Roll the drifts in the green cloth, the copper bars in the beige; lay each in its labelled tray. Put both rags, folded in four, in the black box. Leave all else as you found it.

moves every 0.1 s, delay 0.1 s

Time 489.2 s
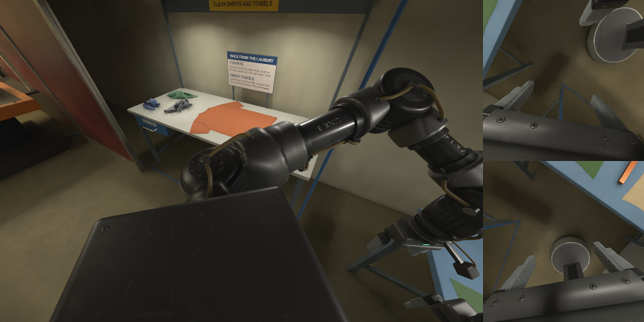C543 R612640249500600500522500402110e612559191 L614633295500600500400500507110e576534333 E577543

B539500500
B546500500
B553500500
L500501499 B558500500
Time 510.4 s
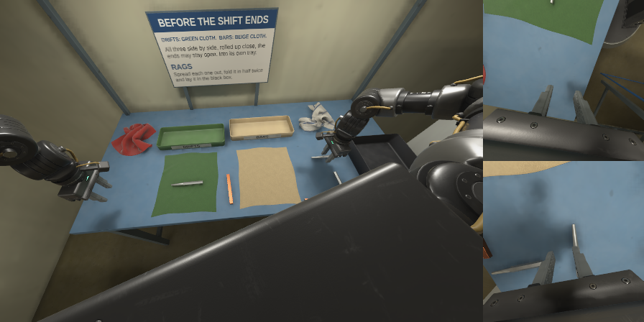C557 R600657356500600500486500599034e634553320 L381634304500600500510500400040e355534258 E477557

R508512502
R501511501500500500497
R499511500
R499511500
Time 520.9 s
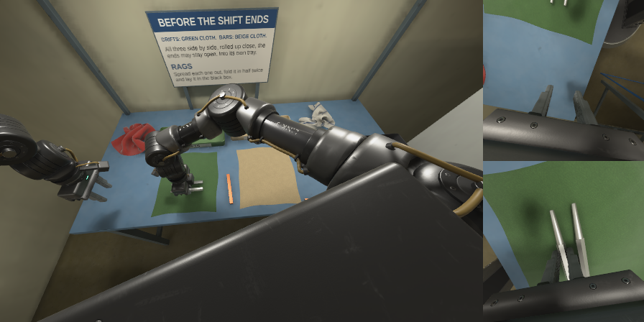C557 R442665319500600500490500599015e494568332 L381634304500600500510500400040e355533258 E477557

R500501499500500500510
R500501499500500500508
hold
hold
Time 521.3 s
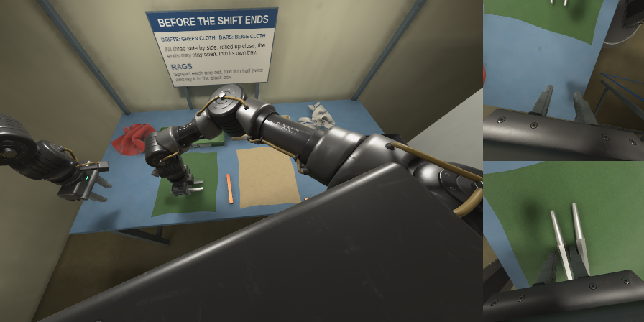C557 R442665319500600500490500599025e494568332 L381634304500600500510500400040e355534258 E477557

R500499500
R501492500
R501486500
R502482501
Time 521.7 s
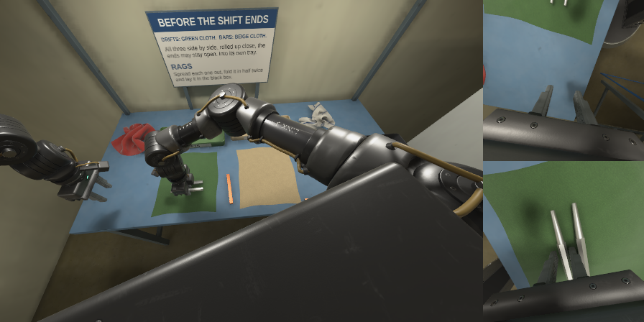C557 R442663319500600500490500599023e495566333 L381634304500600500510500400040e355533258 E477557

R502483500
R501490500
R501497500
hold
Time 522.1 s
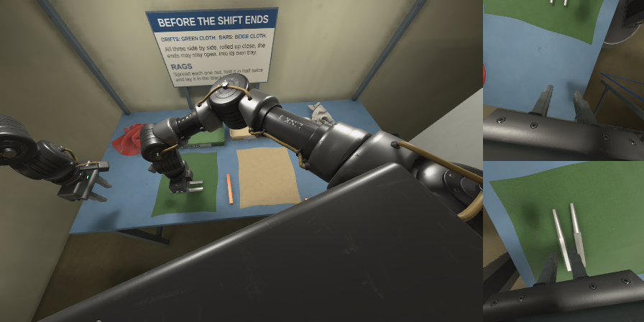C557 R443658319500600500490500599023e495563334 L381634304500600500510500400040e355533258 E477557

hold
R516494501500497500506
R532488502500493500512
R541486503500491500500
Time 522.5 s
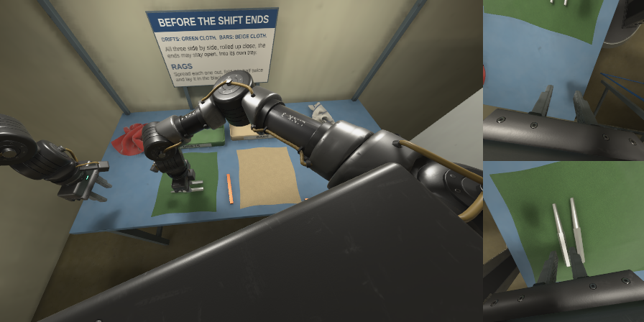C557 R449655320500600500485500599033e501561339 L381634304500600500510500400040e356534258 E477557

R542487503500490500503
R544492503500488500500
R547497502500486499500e535493520
R549500502500486499500e537493519
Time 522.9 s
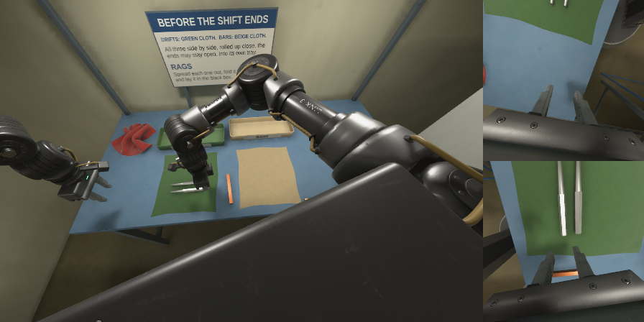C557 R468651321500600501468499595036e515557349 L381634304500600500510500400040e355534258 E477557

R550501502499486499503e538495517
R551501502499485500500e540498515
R551500503500485500500e540497513
R551500503500486499500e540497511
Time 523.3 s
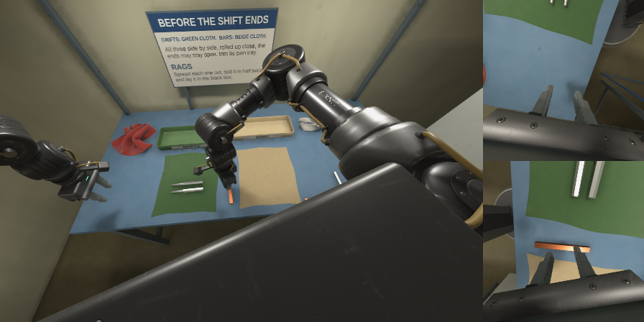C557 R489651322499600500449499586039e532556355 L381634304500600500510500400040e355534258 E477557

R550500502500486499500e543498510
R549501502500485500500e544499507
R550501502500485500504
R549500503500486500500
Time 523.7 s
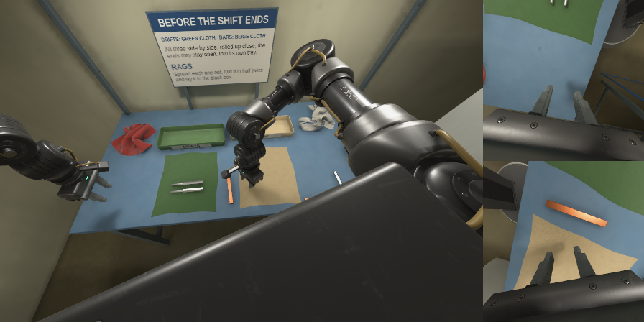C557 R510651323499600500431499573039e551555359 L381634304500600500510500400040e355533258 E477557

R550501502500486499505
R550501502500486499500
R550501502500485499500
R549500502500486500500
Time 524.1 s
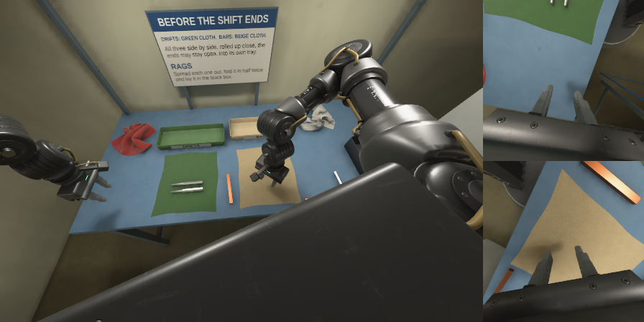C557 R532651324500600500417500556044e575555357 L381634304500600500510500400040e355533258 E477557

R550500502500486500500e562497482
R551501503500486500500e565495476
R549501503500485500504
R550501502500485499500
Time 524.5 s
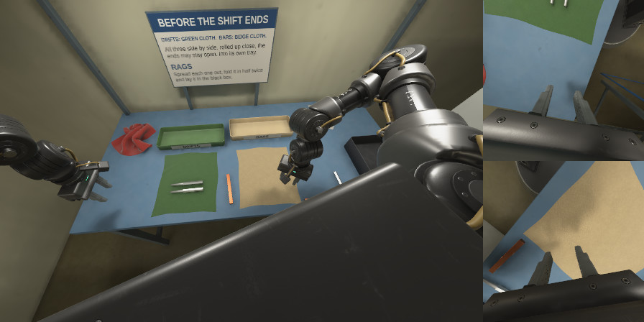C557 R553652325499600500408499538047e603555347 L381634304500600500510500400040e355534258 E477557

R550500502500485499500
R550500502500485500500
R550500502500485500500
R551500502500485500500
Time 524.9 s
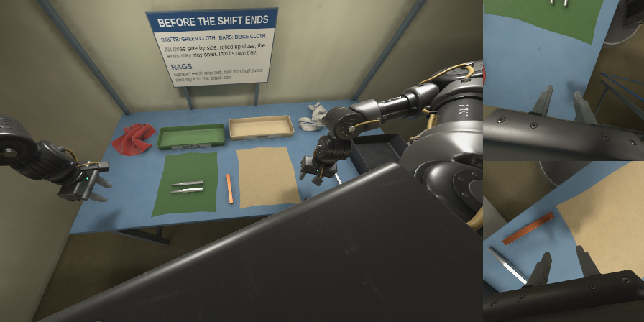C557 R574651326500600500401500517048e628553327 L381634304500600500510500400040e355534258 E477557

R549501502500486500503
R546504502500487499500
R543507502501488499500
R542509502501489500500
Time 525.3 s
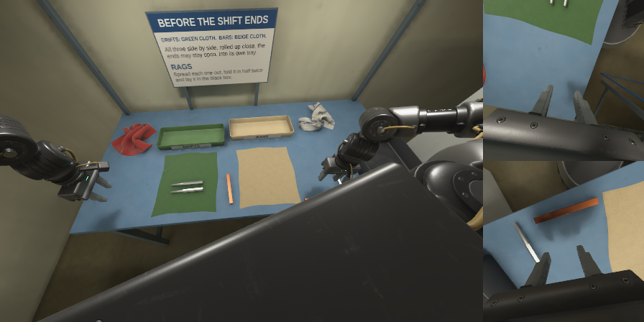C557 R594653327500600500400500498051e642553306 L381634304500600500510500400040e355534258 E477557

R539509501500490500500
R529509500500493499500e509501478
R518508501500496499500e505503488
R512508502500498500500e502502494
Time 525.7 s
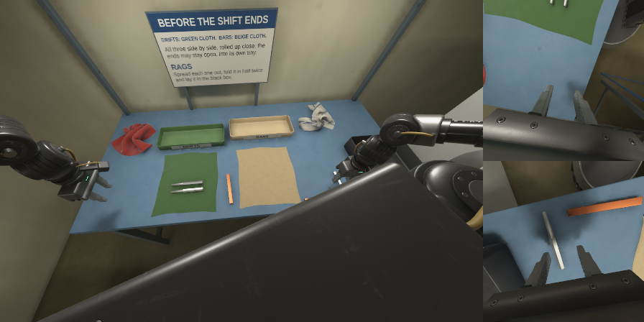C557 R607656327500600500401500488051e646553296 L380634304500600500510500400040e355534258 E477557

R510508502500498500500e501500497
R507510501e500498502
R503511500e498498507
R501512500
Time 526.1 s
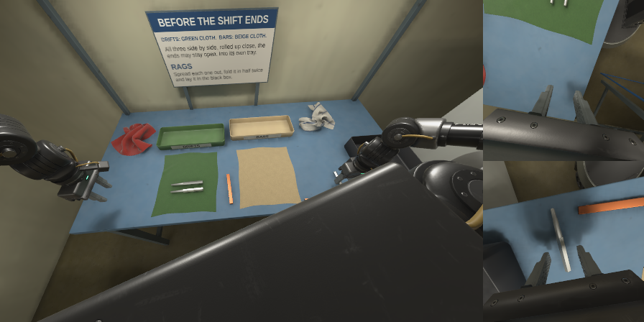C557 R610660328500600500401500486051e646552297 L381634304500600500510500400040e355534258 E477557

R499512500
R499512500
R500511499
R500507500
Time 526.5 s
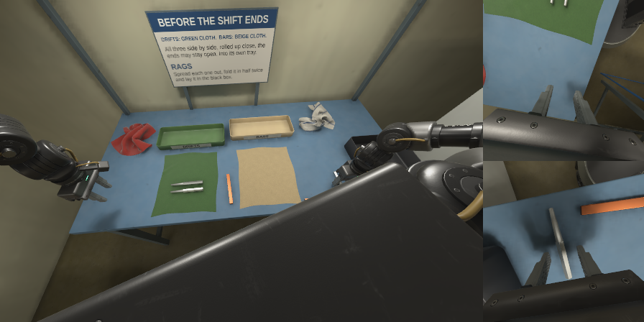C557 R610665327500600500401500486051e645553300 L381634304500600500510500400040e355533258 E477557

hold
hold
hold
R500500500500500500487
hold
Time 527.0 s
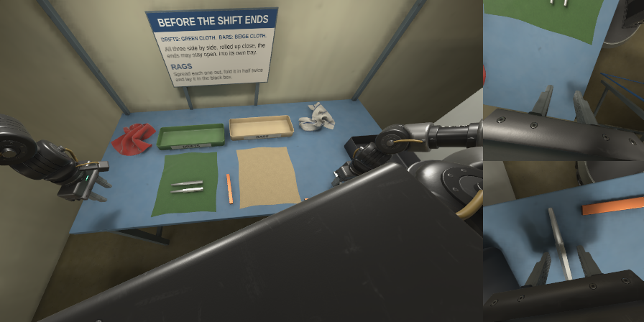C557 R610666327500600500401500486049e645553301 L381634304500600500510500400040e355533258 E477557

hold
hold
R500500499500500500487
hold
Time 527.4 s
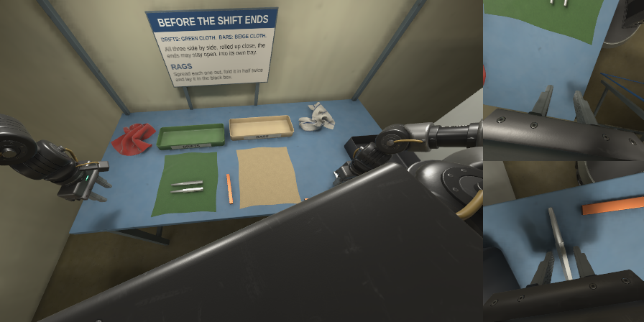C557 R610666327500600500401500486025e645553300 L381634304500600500510500400040e355533258 E477557

hold
R500501500
R500501500500500500488
hold
hold
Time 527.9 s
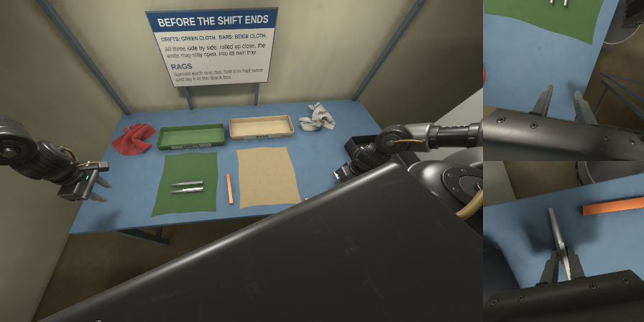C557 R610666327500600500401500486015e645553300 L381634304500600500510500400040e355533258 E477557

hold
R500500500500500500492
R500500500500500500492
R500500500500500500492
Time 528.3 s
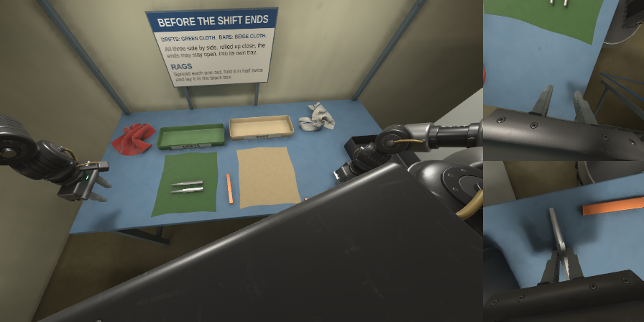C557 R610666327500600500401500486015e645553300 L381634304500600500510500400040e355533258 E477557

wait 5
R497492500500501500500
R495484499500503500500
R494480499500503500500
R491480499500503500500
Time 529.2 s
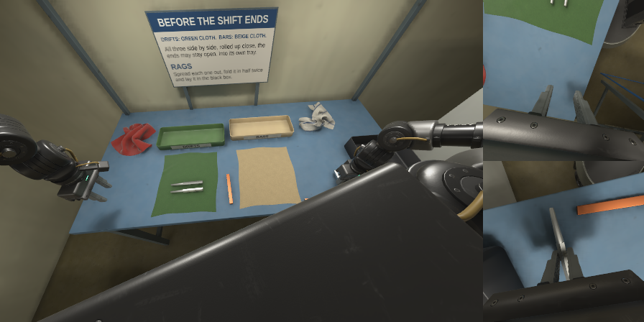C557 R608660327500600500401500489015e646552298 L381634304500600500510500400040e355533258 E477557

R476482499500507500500
R461485499500512500500
R453486499500514500500
R451487498499514500500
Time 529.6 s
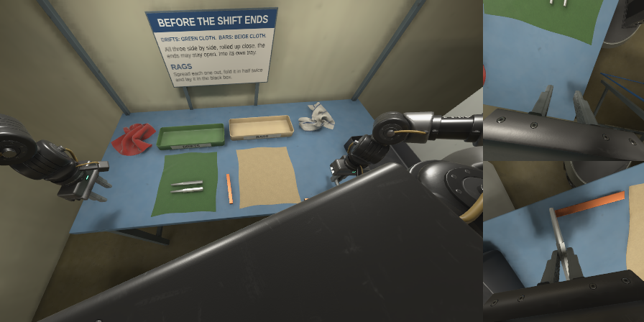C557 R594653327500600500400500504015e642553306 L381634304499600500510500400040e355533258 E477557

R450491497500515500500
R448497495500516500500
R448500494500516500500
R448501494499516500500
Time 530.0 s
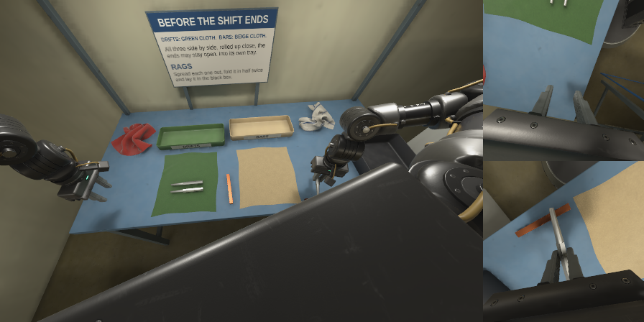C557 R572651325500600501403500526015e627556328 L381634304499600500510500400040e355533258 E477557

R448500494499517501500e441506550
R448500494500517501500e436504546
R447499494500517500500
R448500494500516500500
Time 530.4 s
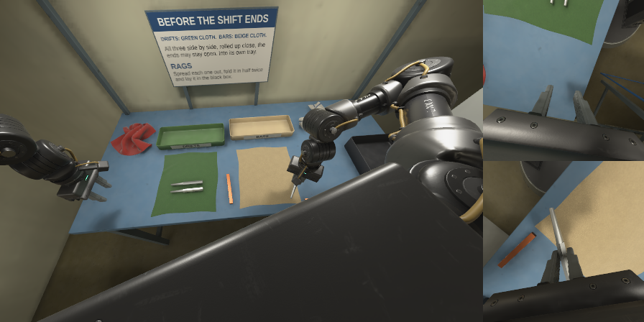C557 R550651322500600500412500548015e600559348 L381634304499600500510500400040e355533258 E477557

R448500494500516500500e425499528
R448500494500516500500e424493522
R448500494500517500500e427492515
R449500494500516501500
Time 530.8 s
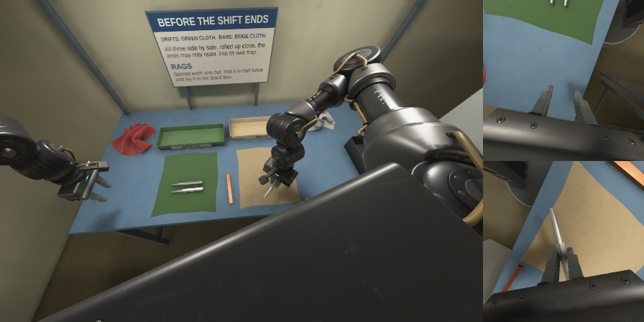C557 R528651320501600500426500567015e568557358 L381634304500600500510500400040e355533258 E477557

R448499494500516501500
R448500494500516500500
R447500494500517500500
R448500494500516501500
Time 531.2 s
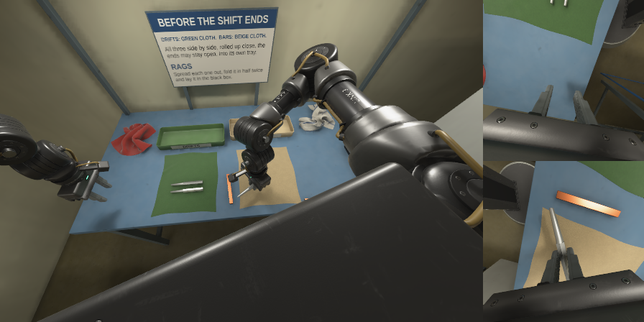C557 R506651318501600500444500583015e544557357 L381634304499600500510500400040e355533258 E477557

R448499494500516501500e453497490
R449500494500516500500e454497488
R448500494500516500500e450489484
R449500494500516500500e456490484
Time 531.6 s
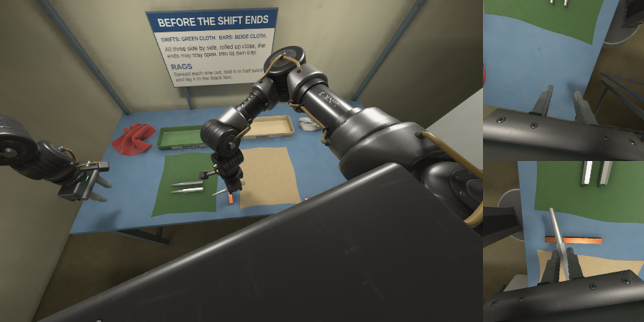C557 R484651315501600500465500594015e523556352 L381634304500600500510500400040e355533258 E477557

R449499495500516501500e460495482
R450500495500515501500
R459503496500510501500
R469506496500505500500
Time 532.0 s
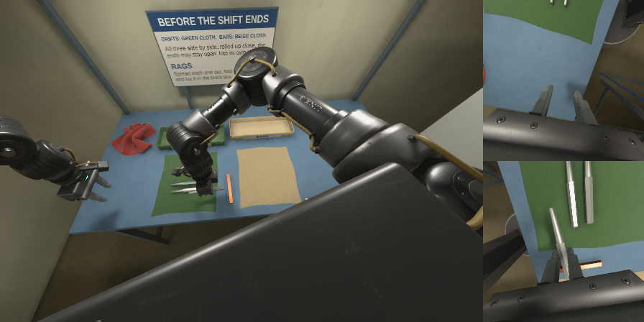C557 R464652313500600500485500599015e508555345 L381634304500600500510500400040e355533258 E477557

R473507497
R473507497501502501500
R473508497501502501500
R474508497500502500500
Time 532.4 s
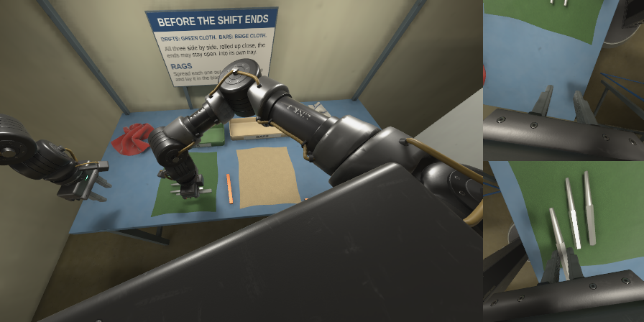C557 R452655312500600500489500599015e499558338 L381634304500600500510500400040e355533258 E477557

R479507498
R486507498
R489507499
R490507499
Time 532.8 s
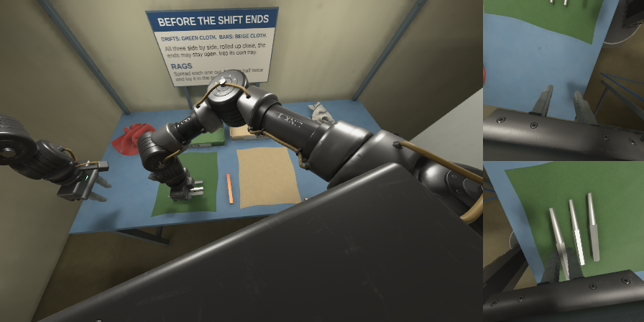C557 R444658311500600500490500599015e494561333 L381634304500600500510500400040e355533258 E477557

R494508500
R498509499
R501509500
R501509500
